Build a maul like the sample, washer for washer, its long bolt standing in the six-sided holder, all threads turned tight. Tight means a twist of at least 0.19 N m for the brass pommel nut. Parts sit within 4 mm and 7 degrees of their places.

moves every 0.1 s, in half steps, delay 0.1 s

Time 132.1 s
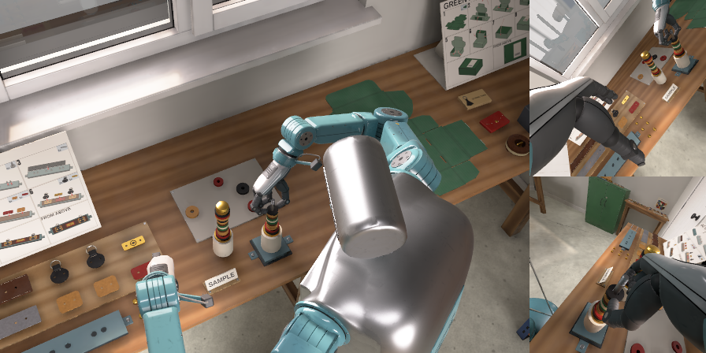C554 R522844476516593468410500456015t517526607i517567608m506544566e600819528 L465799395500600500523500403096t515512623i521394624m504394625e491758303

R446536582500512500500t499496500i499505500m500499504
R443550578500518500500m500500506
R443558575500520500500m500500506
R443558578502520501500m500500504
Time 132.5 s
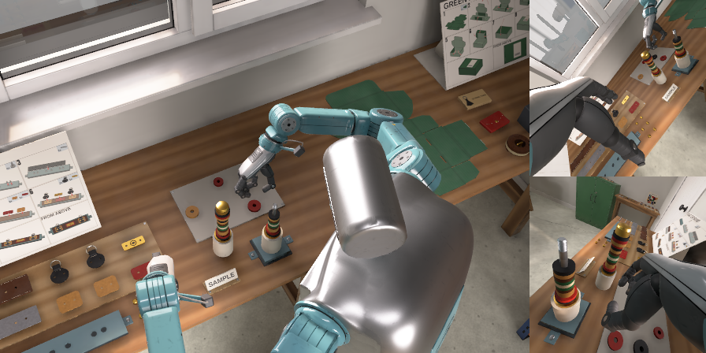C554 R509852494513593465406500465021t516522606i517572608m506544570e594821527 L465799395500600500523500403096t515512623i521394624m504394625e491758303

R442558577503520499500m500500503
R442558577502520501500
R442560577502520501500
R442560577502520501500
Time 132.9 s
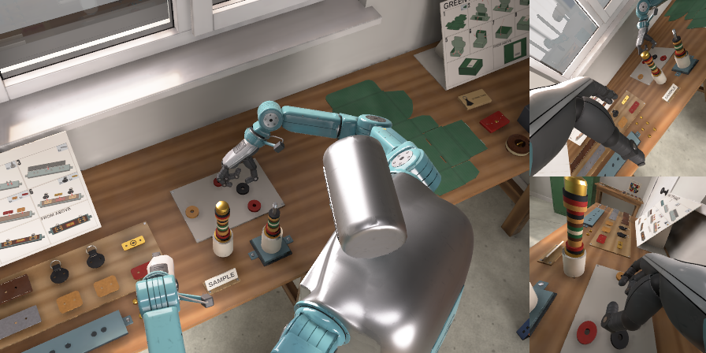C554 R497864510508593464402500479022t516521606i517572608m506544574e585824524 L465799395500600500523500403096t515512623i521394624m504394625e491758303

R443560575502518501500
R445560567502518501500
R463564543503512499500
R483564515503506499500
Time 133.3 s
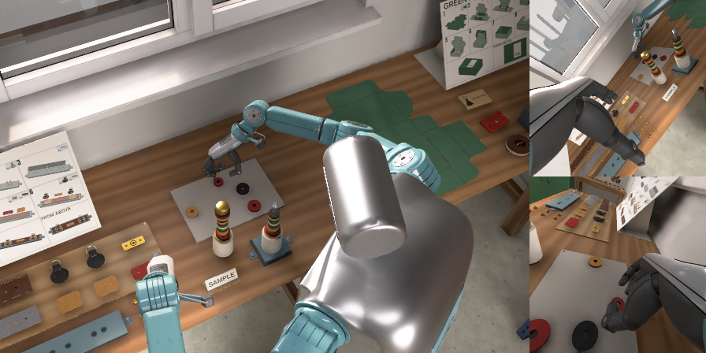C554 R486877525503593463400500491022t516521606i517572608m506544574e571825518 L465799395500600500523500403096t515512623i521394624m504394625e491758303

R496550502
R500534500
R500518500
hold
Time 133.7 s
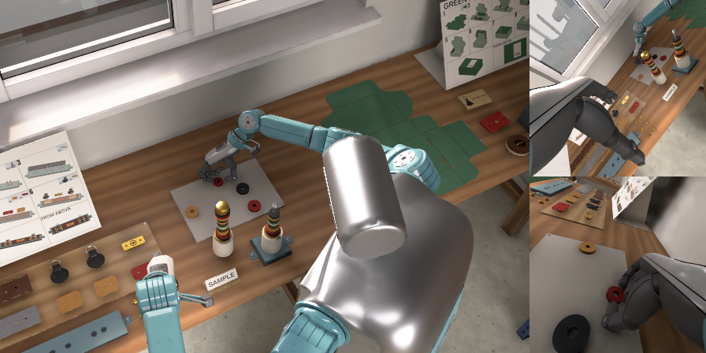C554 R485887526503593464400500493022t516521606i517572608m506544574e568826515 L465799395500600500523500403096t515512623i521394624m504394625e491758303

hold
Rt500503500i500497500
Rt501505500i501495500
hold
Ri501495500
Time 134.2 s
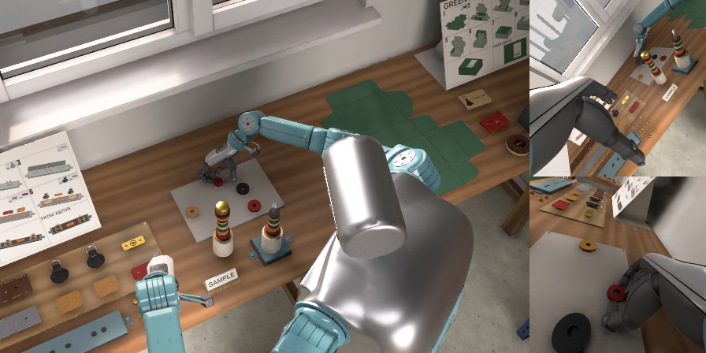C554 R485887526503593464400500493017t517524606i517568608m506544574e568826515 L465799395500600500523500403096t515512623i521394624m504394625e491758303

Rt500502500i500495500
Ri500499500
Rt500499499i500499499
Rt500502499i501497498m500500497
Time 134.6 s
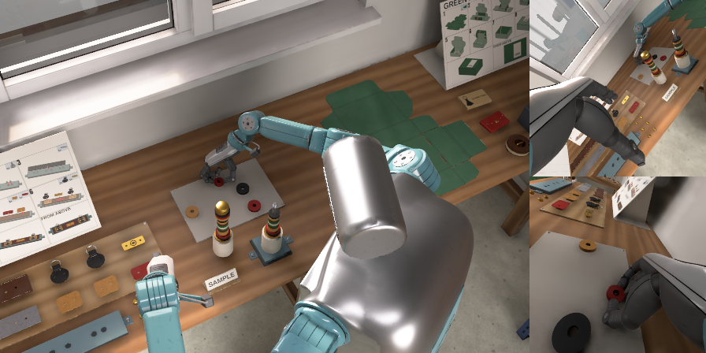C554 R485887526503593464400500493015t517526606i517566608m506544574e568826515 L465799395500600500523500403096t515512623i521394624m504394625e491758303

R498498499i501496498
R499482497t500501499i500498499m500500497
R503464495t500501499i500497499m500500497e523492519
R515444484500496500500m500500497
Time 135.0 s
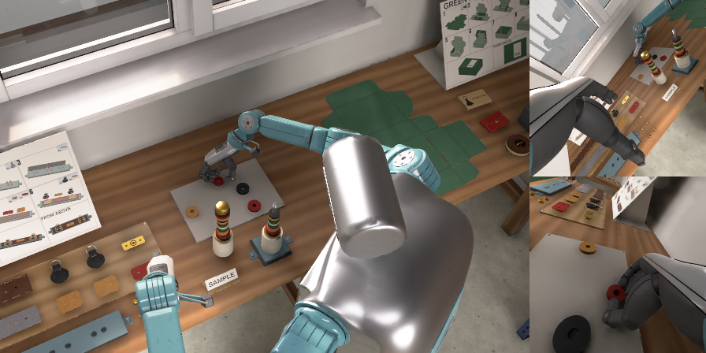C554 R485883525503593464400500493014t517526606i518565607m506544571e570826517 L465799395500600500523500403096t515512623i521394624m504394625e491758303

R527430465500490500500t500502500m500500497
R539426449500486500500i501496499m500500497
R546428439499484502500t500503499m500500497
R551432435497484501500t500503498i501495498m500500497
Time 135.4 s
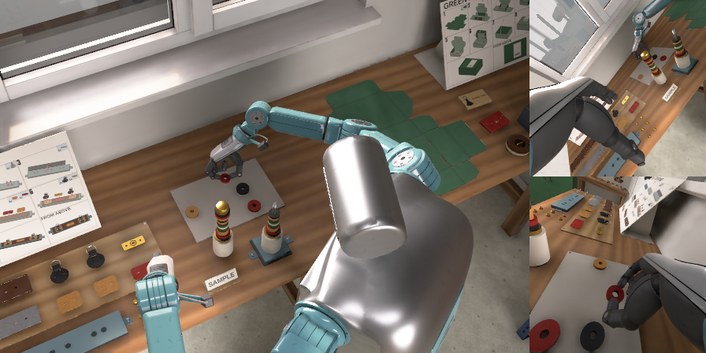C554 R492868516505594465401500484013t518527607i518565608m506544567e583824523 L465799395500600500523500403096t515512623i521394624m504394625e491758303

R549432434498484499500t500504498i501494498m500500497
R549430434498484499500m500501498
R549430434498484499500m500501498
R548430436498482499500
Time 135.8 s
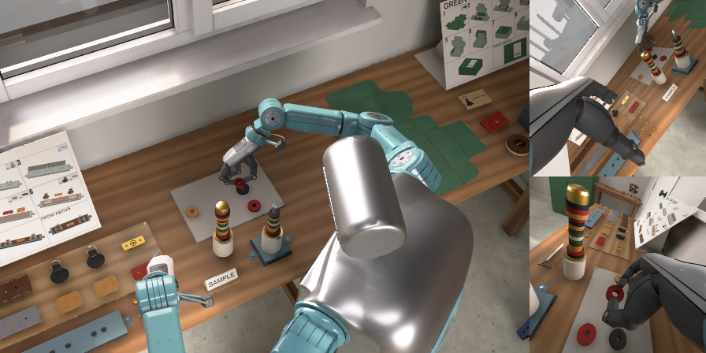C554 R503854502510594466404500473013t518527607i518565608m506545564e592821527 L465799395500600500523500403096t515512623i521394624m504394625e491758303

R548430436498482499500e521474516
R548430436498484499500
R548432436498484499500
R546434439497484501500
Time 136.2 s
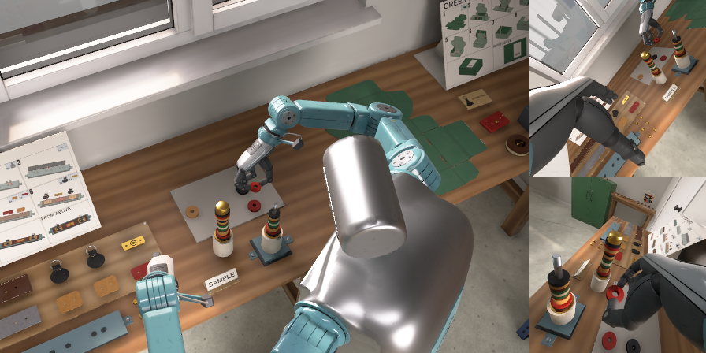C554 R514839488514594468408500462013t518527607i518565608m506545563e595816530 L465799395500600500523500403096t515512623i521394624m504394625e491758303

R541442443498488499500
R528458456498492499500
R517474470
R508488484
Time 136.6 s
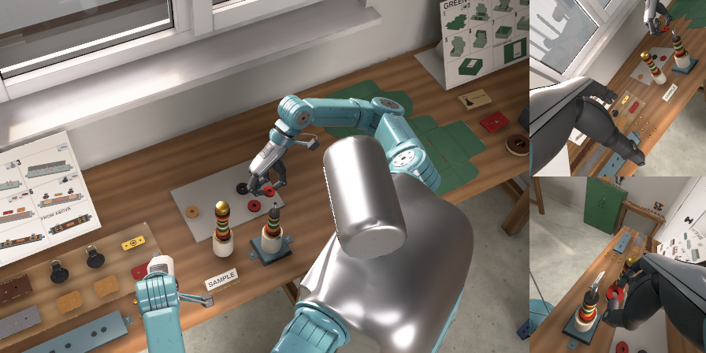C554 R520830479516593468410500456013t518527607i518565608m506545563e595813531 L465799395500600500523500403096t515512623i521394624m504394625e491758303

R503496495500500500500t499501499i500496499
Ri500497499m500500501
Rm500499502
R500500500m500499503
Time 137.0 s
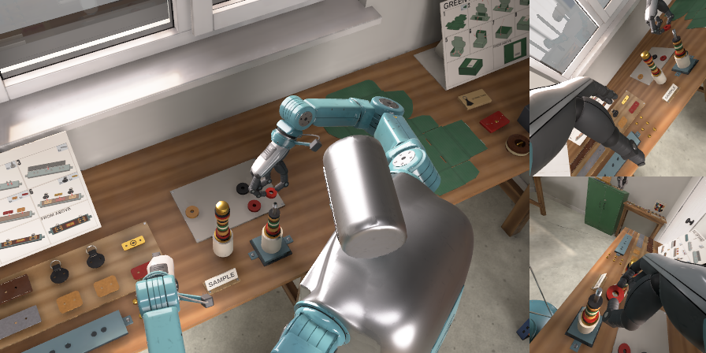C554 R521830478516593468410500456013t517527607i517565608m506545564e595813531 L465799395500600500523500403096t515512623i521394624m504394625e491758303

R504500490502500494500
R508500479506500487500
R508502472510500485500
R509504470510500485500
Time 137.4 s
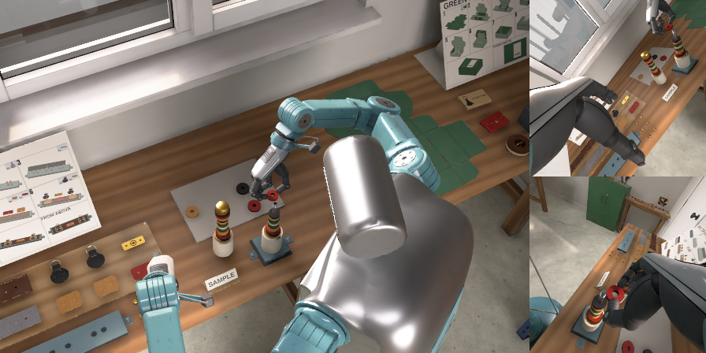C554 R522830475523593471410508456013t517527607i517565608m506544566e591813531 L465799395500600500523500403096t515512623i521394624m504394625e491758303

R507510481506500490500
R505518492503500495500
R501532498
R500544500
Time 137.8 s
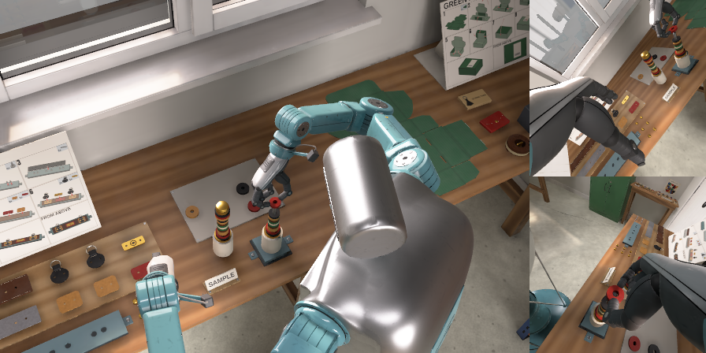C554 R524834472527593474411514457013t517527607i517565608m506544566e588814530 L465799395500600500523500403096t515512623i521394624m504394625e491758303

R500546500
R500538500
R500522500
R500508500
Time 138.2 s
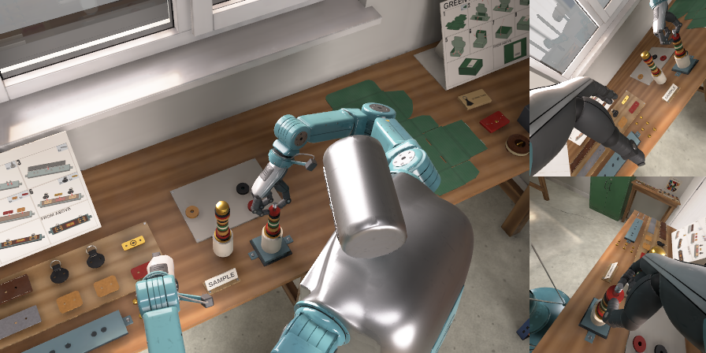C554 R524841472527593474411514457013t517527607i517565608m506544566e591817529 L465799395500600500523500403096t515512623i521394624m504394625e491758303

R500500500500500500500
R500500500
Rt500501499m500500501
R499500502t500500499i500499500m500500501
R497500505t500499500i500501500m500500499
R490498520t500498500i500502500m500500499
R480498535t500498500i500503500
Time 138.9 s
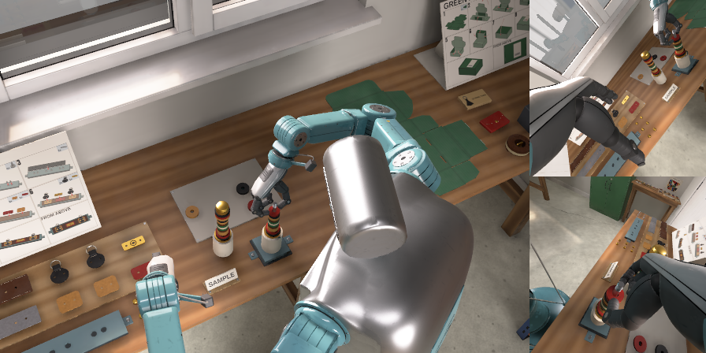C554 R523842473527593474411514457014t517526607i517566608m506544566e591817529 L465799395500600500523500403096t515512623i521394624m504394625e491758303

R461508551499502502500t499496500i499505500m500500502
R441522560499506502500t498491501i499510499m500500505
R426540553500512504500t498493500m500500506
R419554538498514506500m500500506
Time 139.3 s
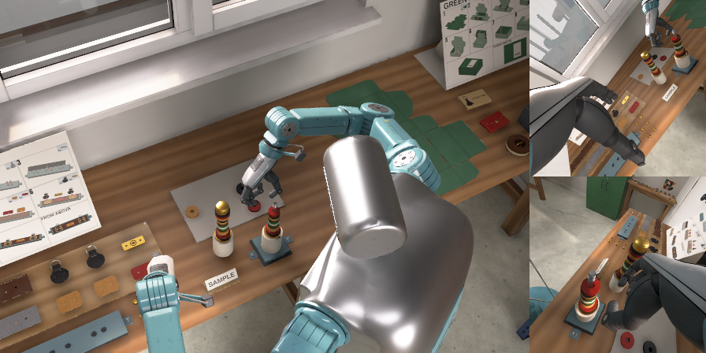C554 R515843482526593473410513458021t517522607i517571608m506544568e589817529 L466799395500600500523500403096t515512623i521394624m504394625e491758303

R414562531497516508500t500499500
R412564530497516508500t501500500
R412564530500516507500m500500501
R412564530500516507500
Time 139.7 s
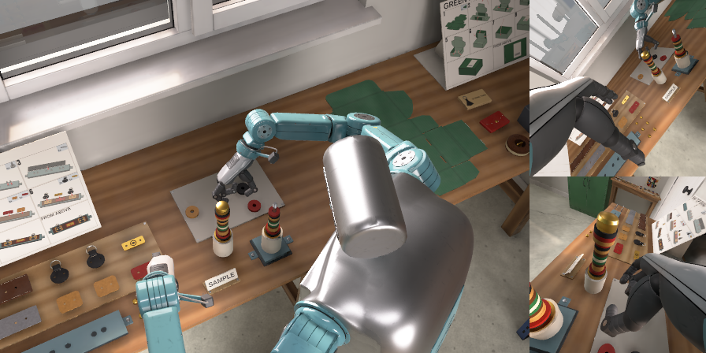C554 R495857491518593468405508469028t516517607i516577607m506544574e577823522 L465799395500600500523500403096t515512623i521394624m504394625e491758303

R412562530499516509500
R414562531499516509500
R415564529499516509500
R420566525500516507500
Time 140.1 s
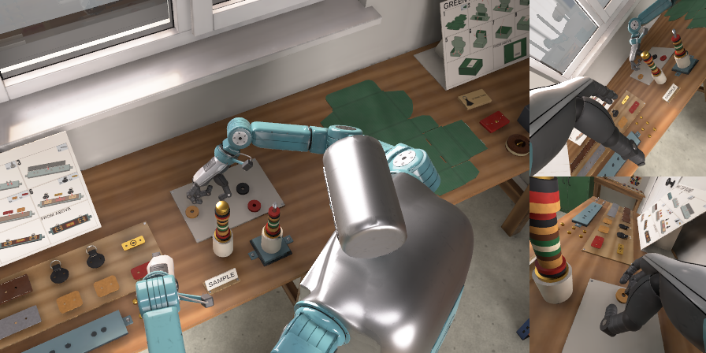C554 R479869496511593466402504478028t516517607i516577607m506544574e568825516 L465799395500600500523500403096t515512623i521394624m504394625e491758303

R446566513500510504500
R476562504501504503500
R494552498
R498536499
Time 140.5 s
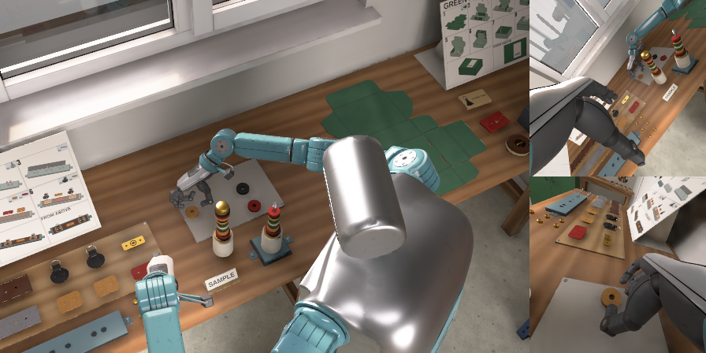C554 R467884499506593464401501485028t516517607i516577607m506544574e556826506 L465799395500600500523500403096t515512623i521394624m504394625e491758303

R498516499
hold
hold
hold
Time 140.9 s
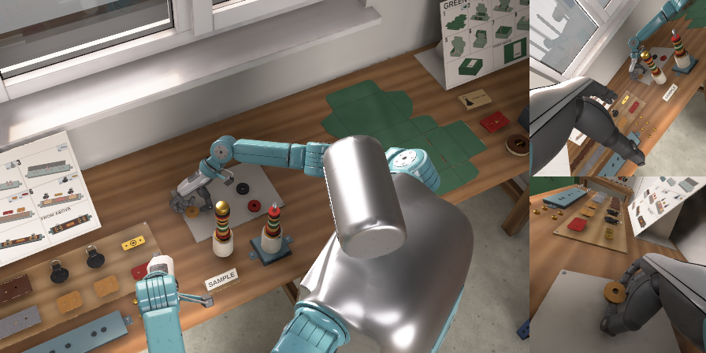C554 R467887499505593464401500486028t516517607i516577607m506544574e555827505 L465799395500600500523500403096t515512623i521394624m504394625e491758303

R498502499
R498502496
hold
hold
hold
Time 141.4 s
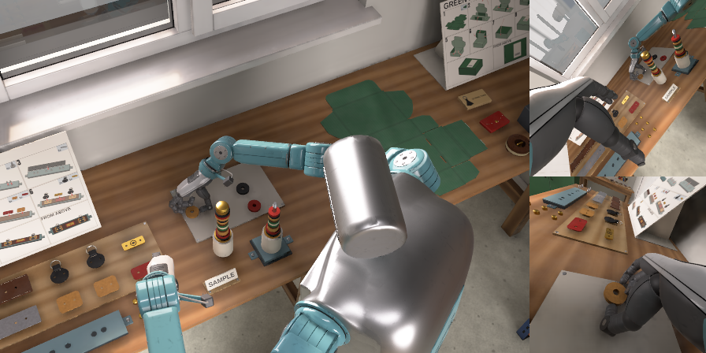C554 R467887499506593464401500486028t516517607i516577607m506544574e555827504 L465799395500600500523500403096t515512623i521394624m504394625e491758303

Rt500505500i500495500
hold
Rt500505500i500495500
Ri500495500
Ri501495500
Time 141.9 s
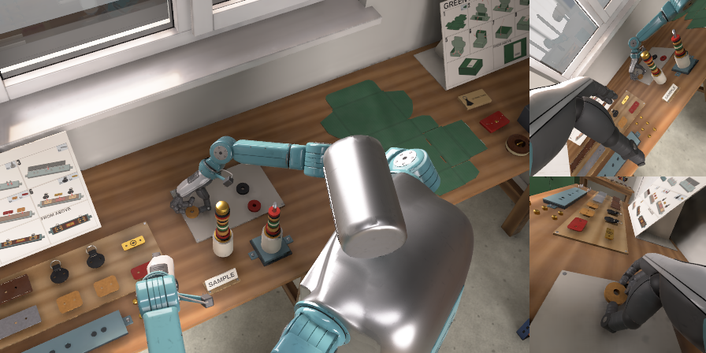C554 R467887499506593464401500486021t517522607i517571608m506544574e555827504 L466799395500600500523500403096t515512623i521394624m504394625e491758303

Rt500499500i500500501
Ri500499499
Rt499502499i500497498m500500497
Rt500504499i501495498
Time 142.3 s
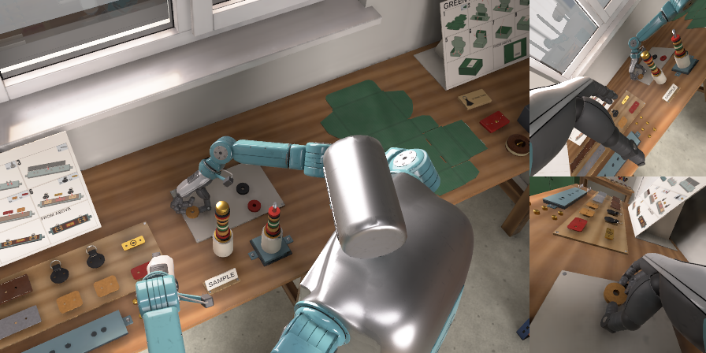C554 R467887499506593464401500486021t517521606i517570607m506544573e555827504 L465799395500600500523500403096t515512623i521394624m504394625e491758303

Ri501496499m500500497
R500492500t500505499i500495499m500500497
R501476498t500503500i500497500m500500497
R512454496500498500500t500502500m500500497
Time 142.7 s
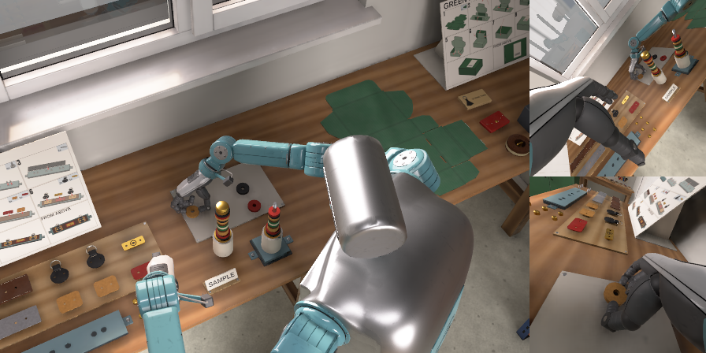C554 R467885499506593465401500486019t517523607i517569607m506544569e556827505 L465799395500600500523500403096t515512623i521394624m504394625e491758303

R530436490500494500500m500500497e545496545
R550428484500490500500t500502499e559494552
R563428479499486502500
R573430475497484501500t500503498i501495498m500501498
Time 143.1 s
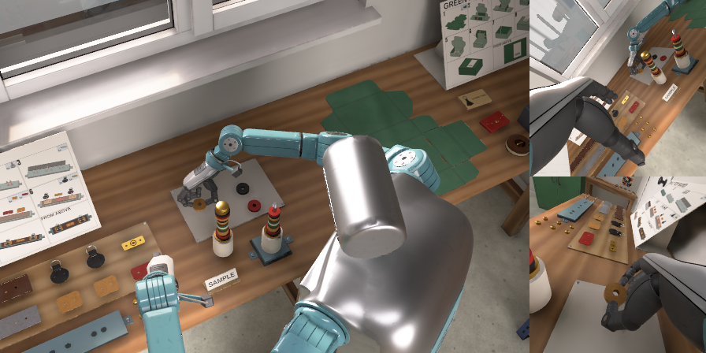C554 R474872496507594465402500481019t517523607i517570608m506544567e564826513 L465799395500600500523500403096t515512623i521394624m504394625e491759303

R575430475498482499500t500504498m500501498
R574430476498482499500i501494498m500501498
R574430476498482499500t500505499m500500498
R574430476498484499500
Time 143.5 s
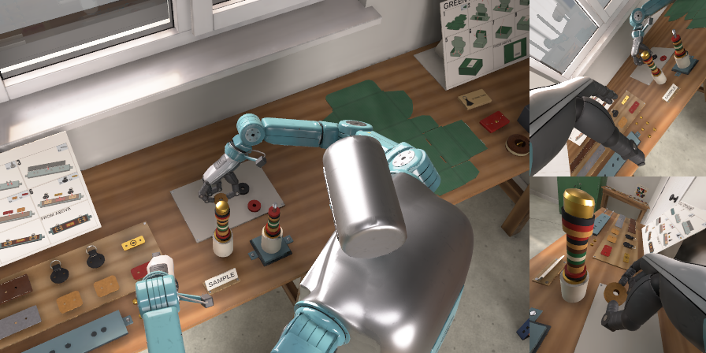C554 R492856491511594467405500468019t517523607i517570608m506545564e579823523 L465799395500600500523500403096t515512623i521394624m504394625e491758303

R574430476498484499500
R573430475498482499500
R573430475498482499500
R571432474498484499500
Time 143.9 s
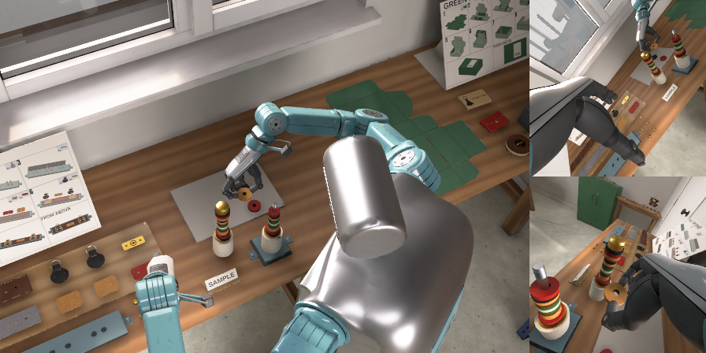C554 R508841485515594468410500457019t517523607i517569608m507545563e588818528 L465799395500600500523500403096t515512623i521394624m504394625e491758303

R567436474498486499500
R550446473498490499500
R531464477498494499500
R515480484
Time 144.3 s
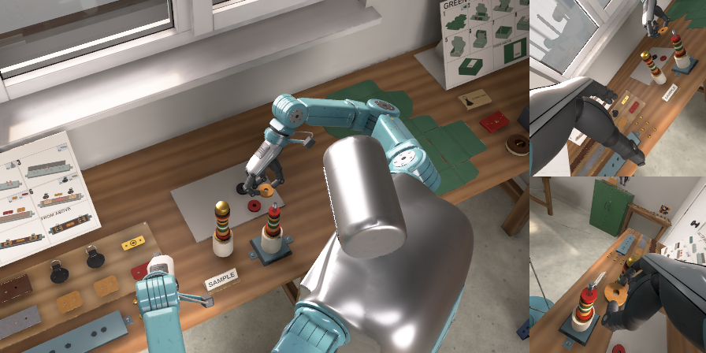C554 R519831480517594469413500450019t517523607i517569608m507545563e593814530 L465799395500600500523500403096t515512623i521394624m504394625e491758303

R505492492t501504498i501495498
R501498498t500502499i500496499
Rt500501499i500497499m500500501
Rm500500502
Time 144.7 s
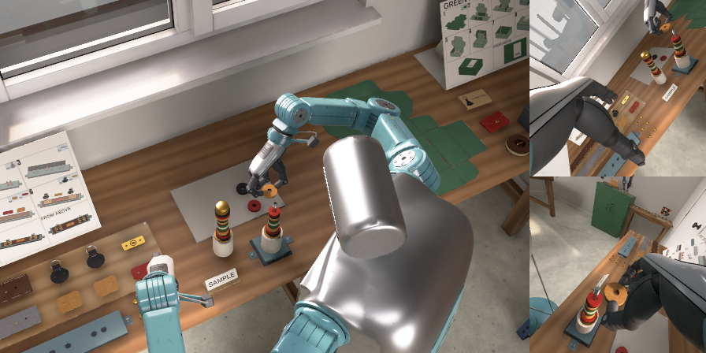C554 R520829479518593469413500450019t517523607i517570608m507545563e593814531 L465799395500600500523500403096t515512623i521394624m504394625e491758303

R504500493m500500503
R510502480
R517504470
R519506467e506498502
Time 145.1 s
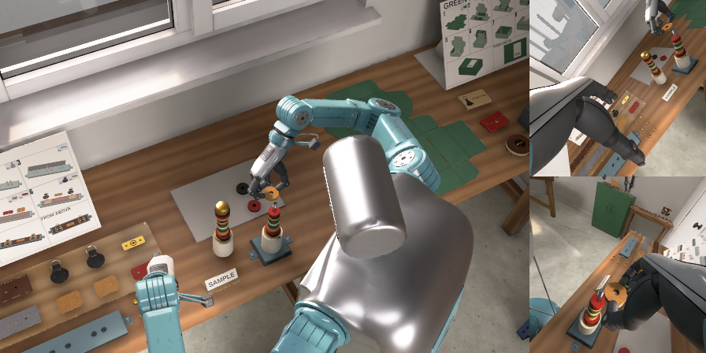C554 R521830477518593469413500450019t517523607i517570608m506544566e593814530 L465799395500600500523500403096t515512623i521394624m504394625e491758303

R514510474
R506514487
R500522496
R500532500
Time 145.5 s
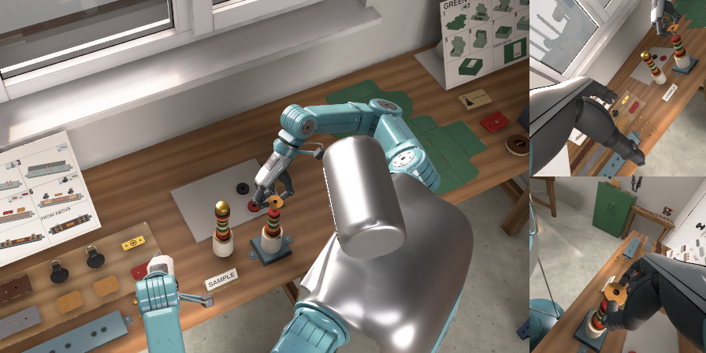C554 R523833472518593469413500450020t517523607i517570608m506545566e595815530 L465799395500600500523500403096t515512623i521394624m504394625e491759303

R500536500
R499534502
R500524500
R500512500
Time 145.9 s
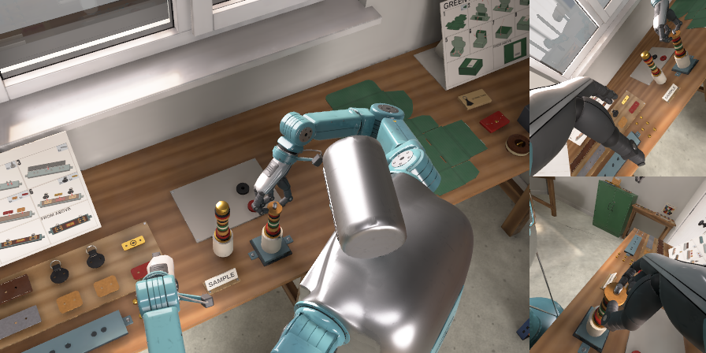C554 R523839472518593469413500450020t517523607i517570608m506545566e597817529 L465799395500600500523500403096t515512623i521394624m504394625e491759303

hold
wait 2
R499500502i500498500
R497500505t501500500i500499500
R492498516t500499500i500501500
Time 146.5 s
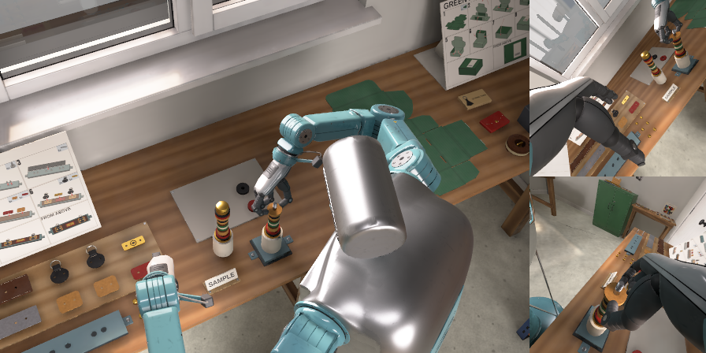C554 R523840472518593469413500450020t517523607i517570608m506545566e597818529 L465799395500600500523500403096t515512623i521394624m504394625e491759303

R485498531t500498500i500502499
R475508550t499497500i500502500
R468524565t499497500i500503500
R473550566t499496500i499505500m500499504
